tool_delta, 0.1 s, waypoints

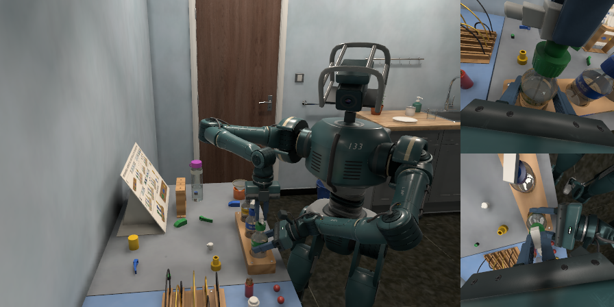R 106 566 983, -1 100 -1, 100 1 5, 15. L 99 676 986, -87 47 14, 16 -1 99, 57. Base. Camera 753, 0 33 94, 100 -1 0

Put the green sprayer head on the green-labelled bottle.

R500500501500499500485 L500500500501499499490 B500500500
